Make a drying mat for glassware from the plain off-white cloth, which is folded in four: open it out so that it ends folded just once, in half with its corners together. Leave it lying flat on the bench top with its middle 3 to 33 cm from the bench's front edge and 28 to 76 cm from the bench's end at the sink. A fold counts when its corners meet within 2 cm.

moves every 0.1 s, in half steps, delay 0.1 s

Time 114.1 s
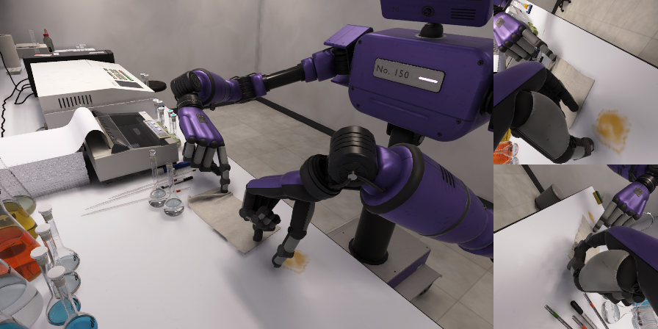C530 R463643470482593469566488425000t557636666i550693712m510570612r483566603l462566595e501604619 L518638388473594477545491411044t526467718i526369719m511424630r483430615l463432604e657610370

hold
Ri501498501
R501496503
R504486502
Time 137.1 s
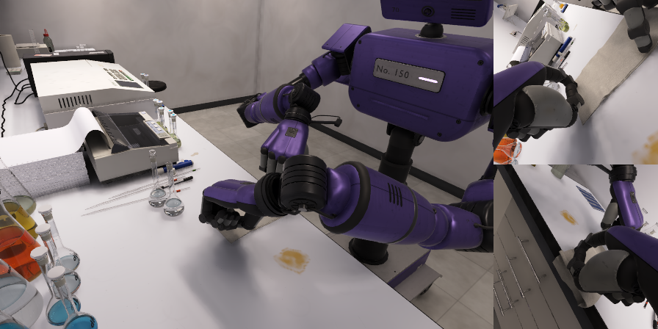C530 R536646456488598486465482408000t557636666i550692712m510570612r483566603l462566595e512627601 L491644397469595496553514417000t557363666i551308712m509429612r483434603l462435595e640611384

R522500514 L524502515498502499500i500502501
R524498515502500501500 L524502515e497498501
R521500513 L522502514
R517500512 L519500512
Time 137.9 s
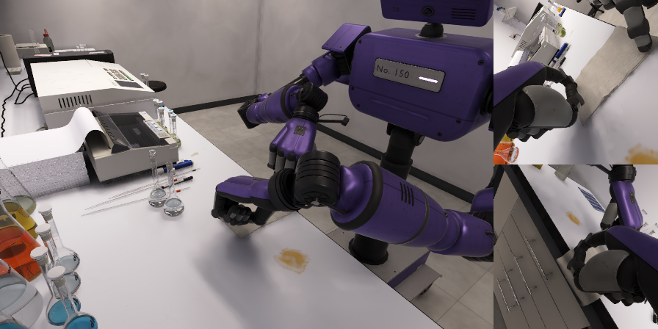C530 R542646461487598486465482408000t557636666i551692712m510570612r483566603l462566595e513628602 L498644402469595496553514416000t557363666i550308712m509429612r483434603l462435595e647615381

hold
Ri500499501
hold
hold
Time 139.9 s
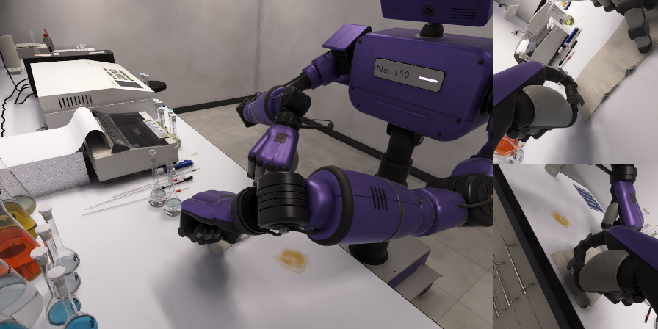C530 R524646444488598487465483408000t557636666i550693712m510570612r483566603l462566595e512623594 L480644385470595498552515416000t557363666i550308712m509429612r483434603l462435595e628597389

R485502485 L487498486
R489502489 L493498491
R494500493 L497498497
Ri501498500 L502498501496498500500i500501501
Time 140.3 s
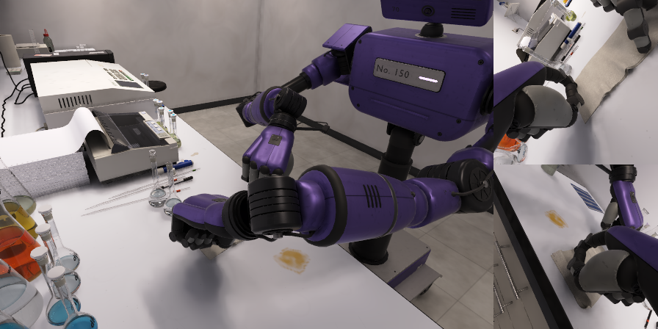C530 R521646440488598486465483408000t557636666i550693712m510570612r483566603l462566595e512622592 L476644381470595497552514416000t557363666i550308712m509429612r483434603l462435595e623590392

hold
hold
L505500504
Li501502501
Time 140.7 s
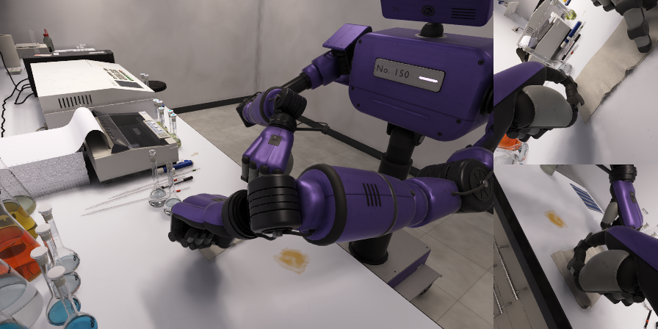C530 R520646440487598486465482408000t557636666i551691712m510570612r483566603l462566595e512622592 L476644381470595497552514416000t557363666i550308713m509429612r483434603l462435595e623590392

hold
R504502502i499500501
hold
Li500501500
hold
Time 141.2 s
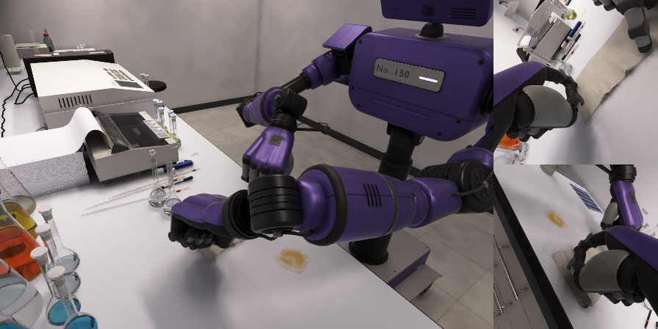C530 R521646440487598486465482408000t557636666i550693712m510570612r483566603l462566595e512623592 L476644381470595497553514416000t557363666i550308713m509429612r483434603l462435595e623590392

hold
R502494501 L507490503498496499500
R501488503503498499500 L512482503499492497500i501502500
R501480503503494499500 L520478500499486497500i500501500
R503476508502492501500 L527478494501482498500i500499500
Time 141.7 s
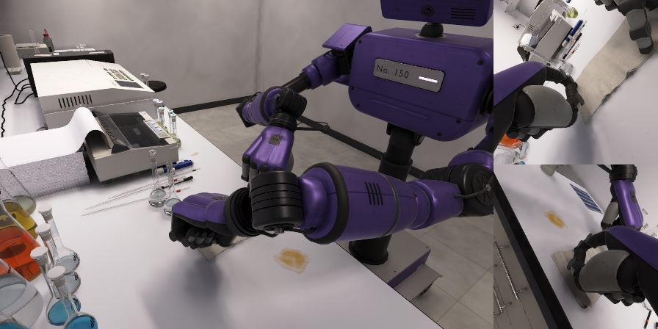C530 R521645440487598486465483408000t557636666i550692713m510570612r483566603l462566595e511622592 L477643381471596495555513418000t557363666i550309713m509429612r483434603l462435595e625592391

R509476515503488503500 L539484486503478497500
R513482521502484505500i500500499 L548490479505476498500i500499500e539526471
R515488526501484507500 L552492479507474499500e545528467
R519492528502482505500 L555494478506474496500
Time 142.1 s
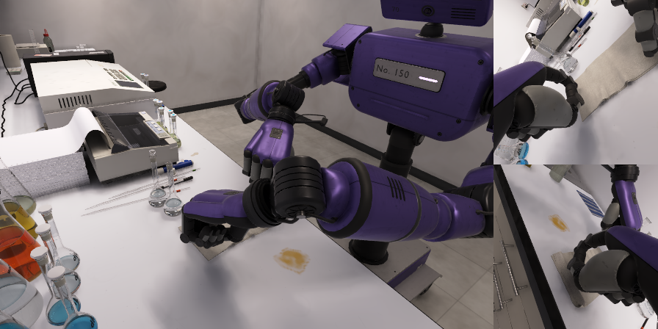C530 R522641443486598487475483405000t557636666i550691713m510570612r483566603l462566595e509618594 L485640378474596491569512429000t557363666i550308713m509429612r483434603l462435595e637601382

R517496527503482503500i500501500 L556498480506474496500
R514500523503484503500 L555502482506474496500
R509508519504486502500 L555506484506474496500
R507512514504488502500 L549510488506474496500
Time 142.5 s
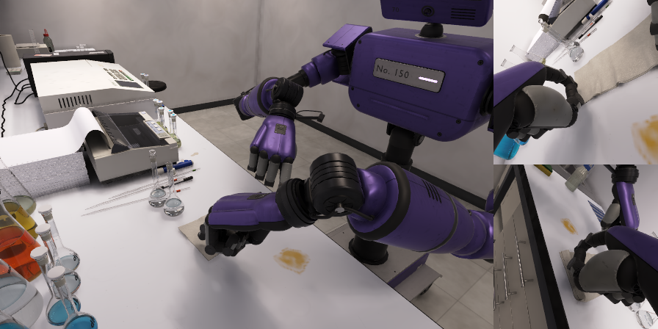C530 R525640449483598486488484402000t557636666i550692712m510570612r483566603l462566595e507617600 L497639374478597488583513446000t557363666i551308713m509429612r483434603l462435595e652609373

R505516509 L535514493504478495500
R504518506501498498500 L520516498503484497500
R503516503501498498500 L510516502502492496500
R501508503 L506516502500496496500
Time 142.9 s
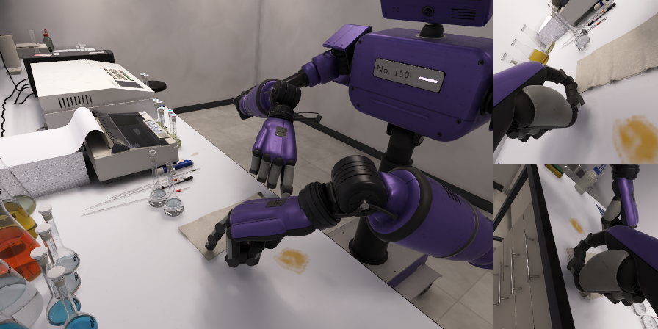C530 R525644451483598486494485401000t557636666i550692712m510570612r483566603l462566595e507618603 L505642372480597488592514463000t557363666i551308713m509429612r483434603l462435595e662615370

R504502502 L504508502
hold
hold
Ri501499501
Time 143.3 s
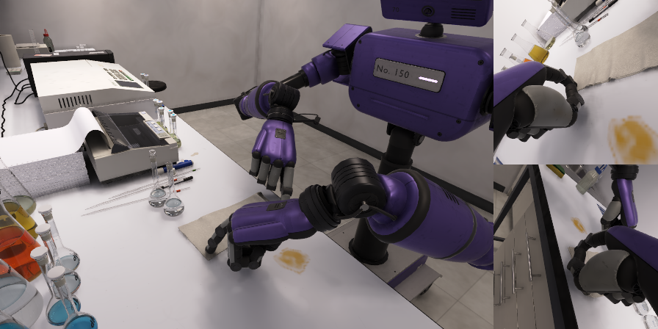C530 R526645451484598486495485401000t557636666i550693712m510570612r483566603l462566595e508619604 L505644372482598488593513465000t557363666i550306712m509429612r483434603l462435595e662616370

Li500502500
Ri501498501
L498502499i500503501
L494500498
L494500498
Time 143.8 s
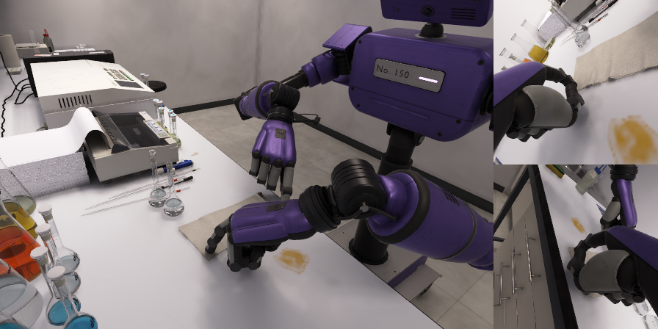C530 R526645451484598485495484401000t557636666i550693712m510570612r483566603l462566595e508619604 L505644372481598488593513465000t557363666i550307711m509429612r483434603l462435595e662616371

L494502498i500503501
Ri500498500 L494502498
L496502498
L498502499498500499500
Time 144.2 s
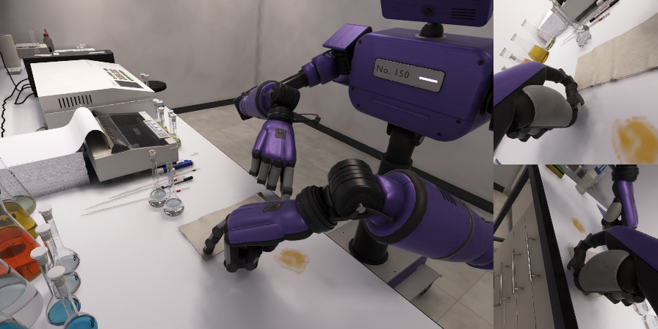C530 R526645451484598486495484401000t557636666i551693712m510570612r483566603l462566595e508619604 L503644371482598488593513464000t557363666i550308712m509429612r483434603l462435595e660615371

R498492506 Li500501501
R493486512
R486488522
R481494529499500502500i500501500
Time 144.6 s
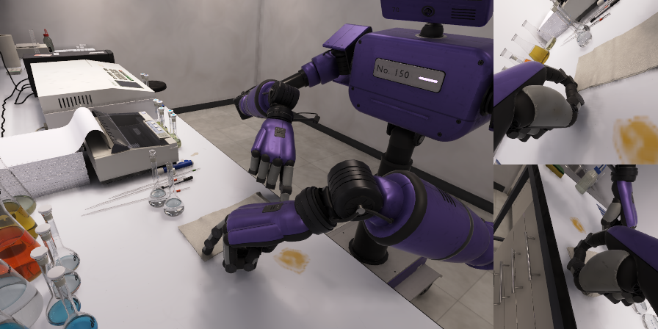C530 R525644452484598486495485401000t557636666i551691712m510570612r483566603l462566595e507618605 L503644371481597488592514464000t557363666i551308713m509429612r483434603l462435595e660615371

R479502530 Li500501500
R485510526e498498525
R490510518
R496504509
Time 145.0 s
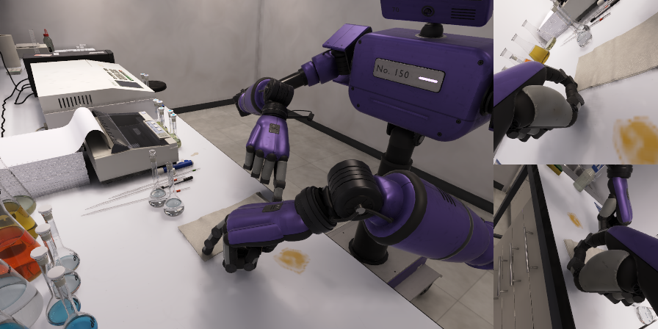C530 R520644458483597485495484401000t557636666i551692712m510570612r483566603l462566595e506617613 L503644371481597488592514464000t557363666i550308712m509429612r483434603l462435595e660615371

R496494509
R495490513
R488488523 Li500501500
R483492530
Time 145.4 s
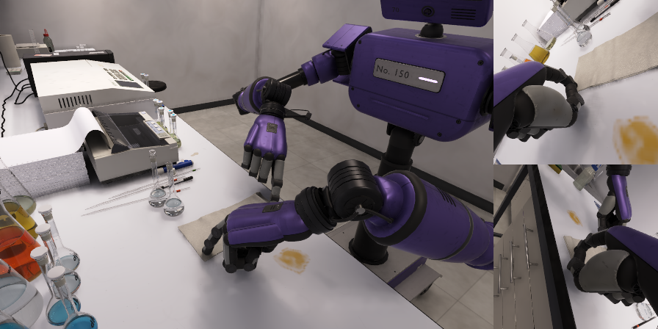C530 R519644460483597485495484401000t557636666i551692712m510570612r483566603l462566595e506616616 L503644371481597488592514464000t557363666i550308712m509429612r483434603l462435595e660615371

R483500530
R487510525
R491510516
R493504510
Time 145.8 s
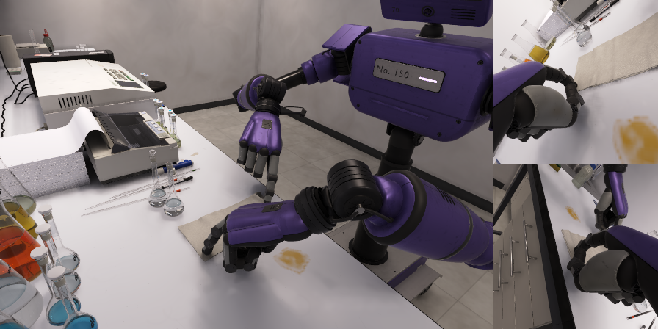C530 R515644466483597485495484401000t557636666i551692712m510570612r483566603l462566595e506616623 L503644371481597488592514464000t557363666i550308712m509429612r483434603l462435595e660615371

R496494509 Li500501501
R496488514
R491484520
R487488525
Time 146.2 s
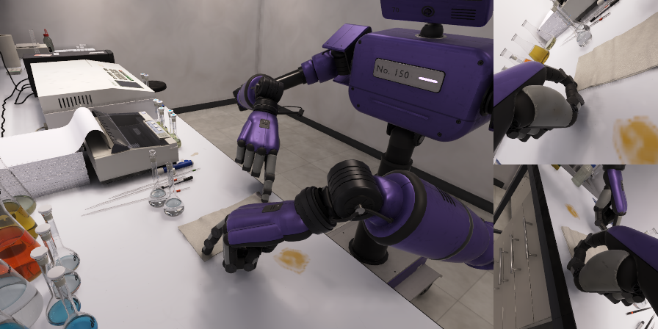C530 R513644469483597485495484401000t557636666i551692712m510570612r483566603l462566595e506615626 L503644371481597488592514464000t557363666i550308712m509429612r483434603l462435595e660615371

R488496523
R491504520
R494510515
R498510510
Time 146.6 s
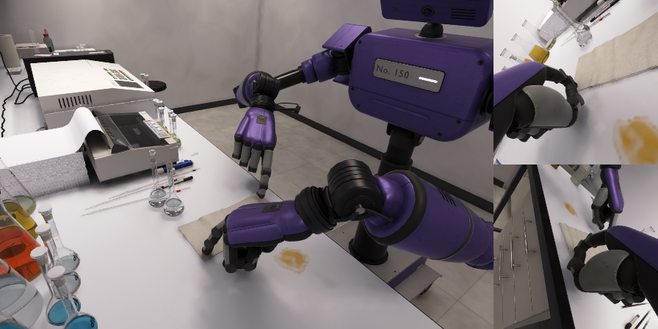C530 R511643474483597485495484401000t557636666i551692712m510570612r483566603l462566595e506614631 L503644371481597488592514464000t557363666i550308712m509429612r483434603l462435595e660615371

R502508505
R505504504
R508502508
R509500508
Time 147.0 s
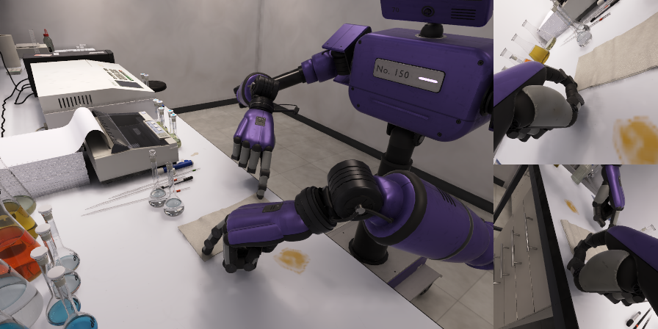C530 R510645475483597485495484401000t557636666i551692712m510570612r483566603l462566595e506614633 L503644371481597488592514464000t557363666i550308712m509429612r483434603l462435595e660615371

hold
hold
hold
R502488501 L502488501
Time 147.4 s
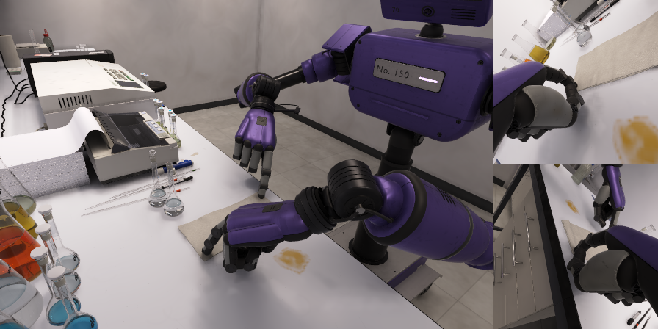C530 R511645476483597485495484401000t557636666i550693712m510570612r483566603l462566595e507615634 L503644371481597488592514464000t557363666i550308712m509429612r483434603l462435595e660615371

R501476503 L502474501
R501462503 L502452501498498499500
R502454505500500500500 L504438500500496500500i500499500
R496448509498502499500 L512430497500494500500
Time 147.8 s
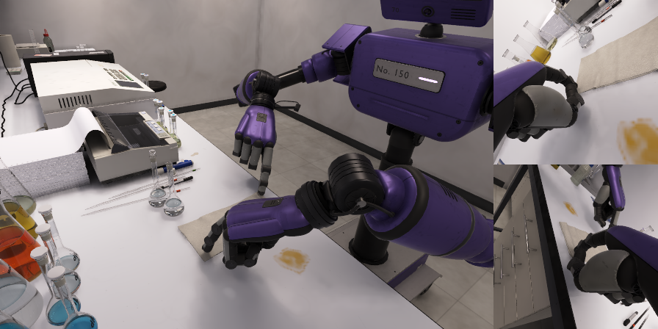C530 R511641476483597485495484401000t557636666i550692712m510570612r483566603l462566595e506613633 L503640371481597488593513465000t557363666i550309713m509429612r483434603l462435595e659613370

R491446516496504498500 L524430490500494500500
R483448525496504500500 L532430485500494500500
R480450533496502500500 L540434482503492499500
R475454537496502500500 L548438479503494499500
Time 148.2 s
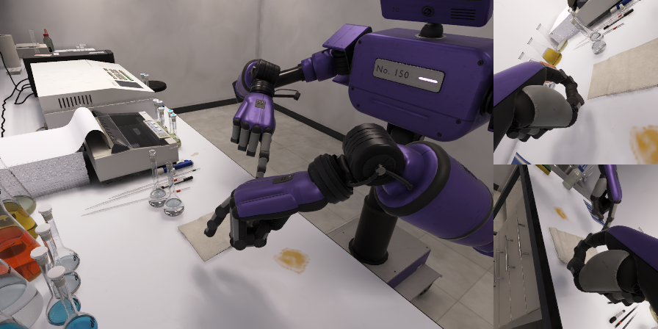C530 R509629479483597483493481402000t557636666i550692712m510570612r483566603l462566595e504608636 L507624369481597486594514470000t557363666i550307713m509429612r483434603l462435595e661608367

R469460541496504500500e501480539 L552442474500494500500
R469468541496504498500 L550450474503494499500
R475474537 L547462477503496497500
R480482526498502499500 L536474483501498498500
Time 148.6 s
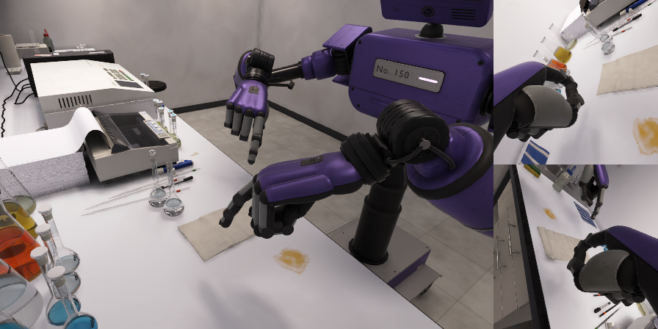C530 R503620488482596479491477403000t557636666i550692712m510570612r483566603l462566595e505603647 L518612364481597486596516475000t557363666i550307713m509429612r483434603l462435595e668605362

R486490518 L525486487
R495494511 L513492495
hold
L502498501
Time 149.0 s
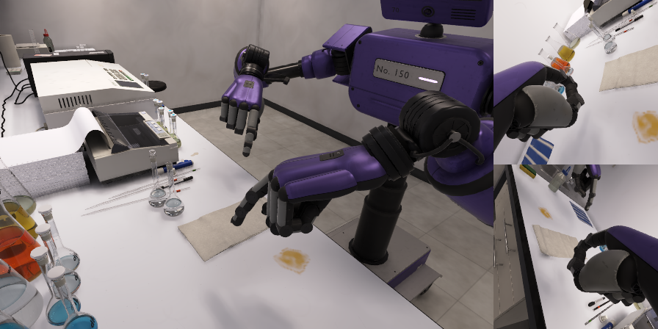C530 R499618492483596478490476403000t557636666i550692712m510570612r483566603l462566595e506601652 L523608361481597486596516476000t557363666i550308713m509429612r483434603l462435595e672603360

hold
R503500499
R506504492
R510512481502498501500
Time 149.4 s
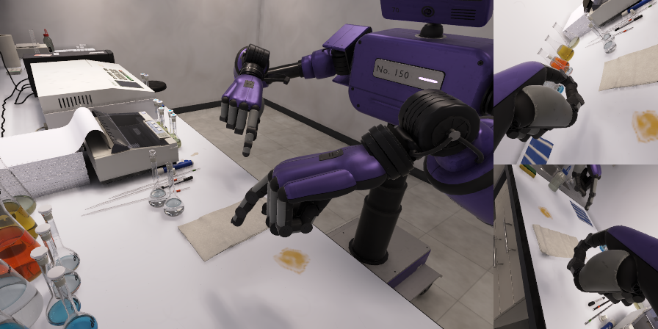C530 R499618492482596478490477403000t557636666i550692712m510570612r483566603l462566595e505601652 L523608360482597486596515476000t557363666i550308713m509429612r483434603l462435595e671603360

R518522468504498500500
R522530457504498500500
R526540455504498502500
R529544458504498502500
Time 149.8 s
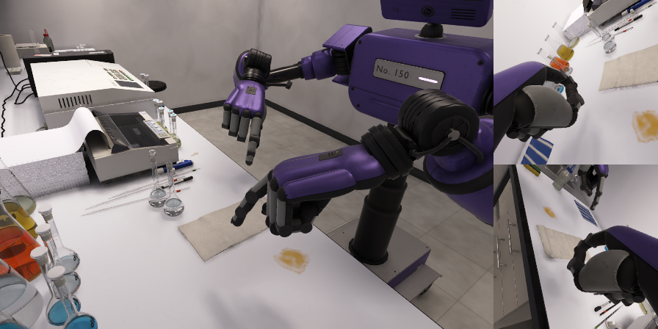C530 R502623485483597481491479403000t557636666i550692712m510570612r483566603l462566595e504604643 L523608360482597486596515476000t557363666i550308713m509429612r483434603l462435595e671603360

R527548462504496502500
R525550467
R525556476500498500500
R523554486
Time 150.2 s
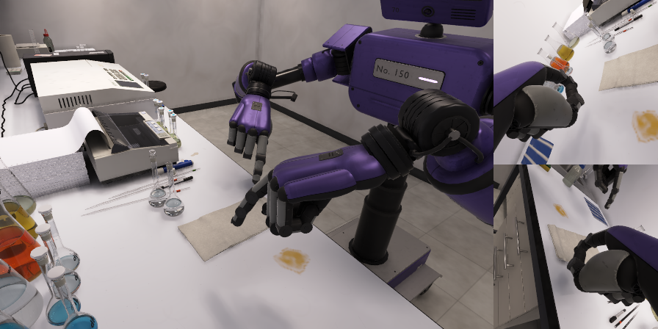C530 R507634476483597485493484402000t557636666i550692712m510570612r483566603l462566595e504609633 L523608360482597486596515476000t557363666i550308713m509429612r483434603l462435595e671603360

R515542500497500501500
R509528515
R506514522
R508508523
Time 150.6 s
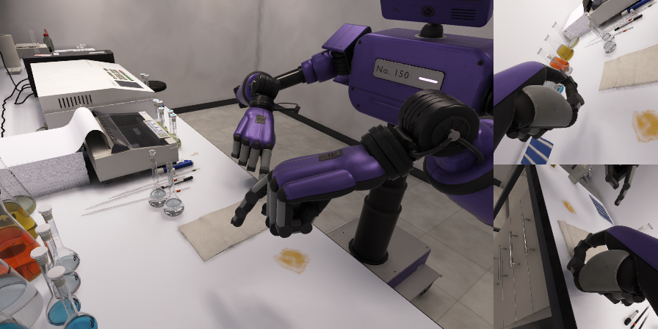C530 R510644476483597485493483402000t557636666i551692712m510570612r483566603l462566595e506615634 L523608360482597486596515476000t557363666i550308713m509429612r483434603l462435595e671603360

R506502518
R504502515
R504502515
R503502512
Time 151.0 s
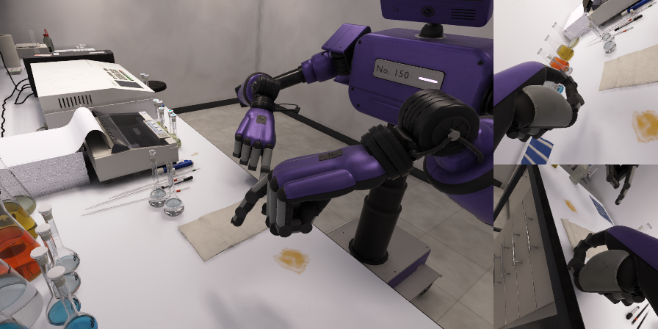C530 R511645479483597484493482402000t557636666i551692712m510570612r483566603l462566595e508615639 L523608360482597486596515476000t557363666i550308713m509429612r483434603l462435595e671603360

hold
hold
hold
R502486501
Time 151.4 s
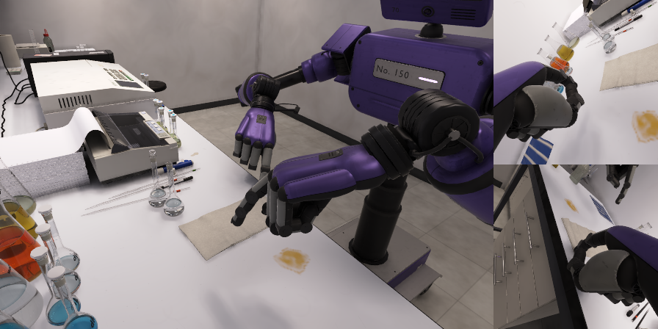C530 R512645481483597484493482402000t557636666i551693712m510570612r483566603l462566595e508615641 L523608360482597486596515476000t557363666i550308713m509429612r483434603l462435595e671603360

R501472503
R500456504e487478484
R499446508500502500500
R490438513497502501500
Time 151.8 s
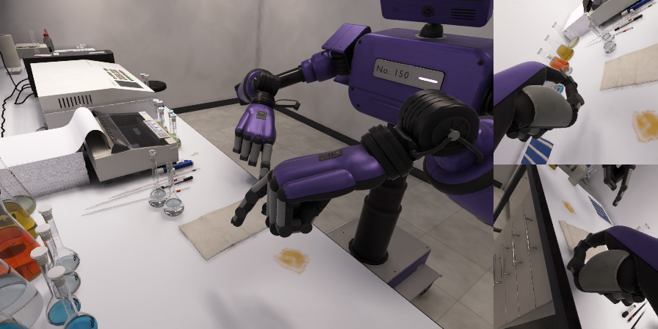C530 R511640481483597484493483402000t557636666i551692712m510570612r483566603l462566595e507612640 L523608360482597486596515476000t557363666i550308713m509429612r483434603l462435595e671603360

R482438521496502500500
R471440527496504500500
R467444532496504500500
R467454532496502498500
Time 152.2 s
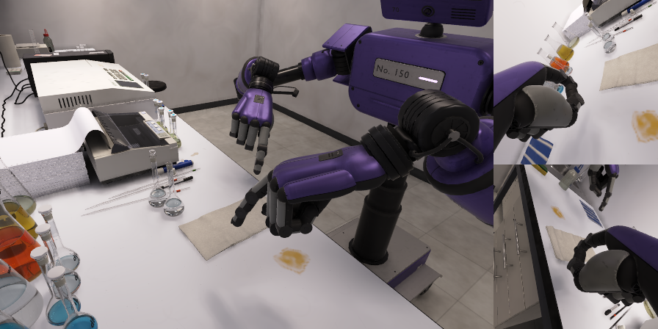C530 R507627485482597481491479403000t557636666i551692712m510570612r483566603l462566595e505606644 L523608360482597486596515476000t557363666i550308713m509429612r483434603l462435595e671603360

R468464530498502499500
R475474522
R485484515500502500500
R492490508
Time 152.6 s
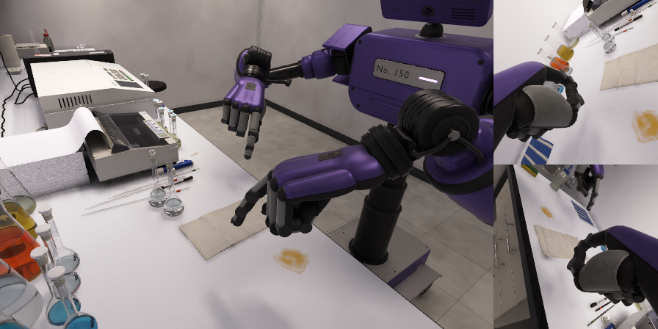C530 R500619491482596479490477403000t557636666i551692712m510570612r483566603l462566595e505602651 L523608361482597486596515476000t557363666i550308713m509429612r483434603l462435595e671603360

hold
R502498501499500502500
hold
R504498502500500500500
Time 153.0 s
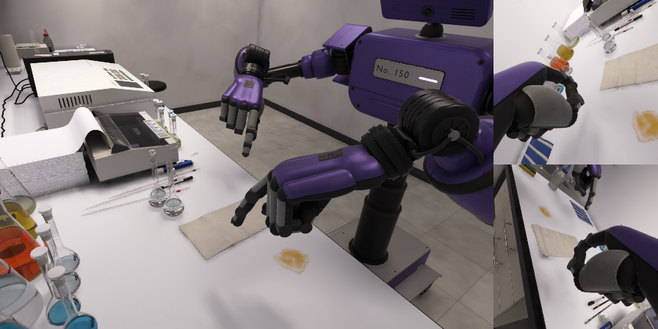C530 R499618492482596479490477403000t557636666i551692712m510570612r483566603l462566595e505601652 L523608360482597486596515476000t557363666i550308713m509429612r483434603l462435595e671603360

hold
R502498501
hold
hold
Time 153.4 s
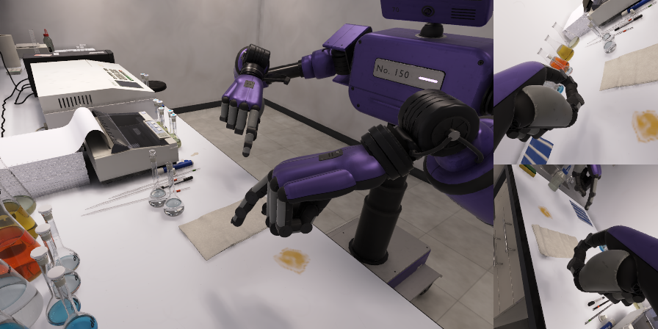C530 R499618492482596479490477403000t557636666i551692712m510570612r483566603l462566595e505601651 L523608360482597486596515476000t557363666i550308713m509429612r483434603l462435595e671603360

hold
hold
hold
hold
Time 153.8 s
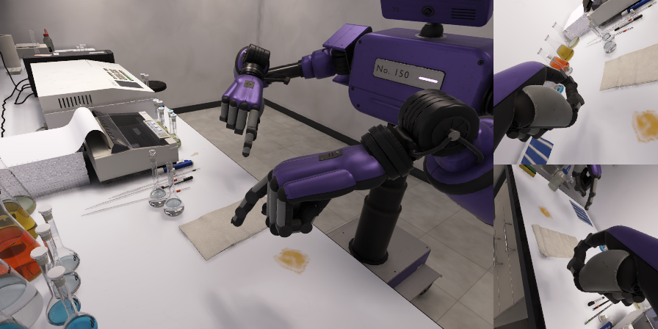C530 R499618492482596479490477403000t557636666i551692712m510570612r483566603l462566595e505601651 L523608360482597486596515476000t557363666i550308713m509429612r483434603l462435595e671603360

done
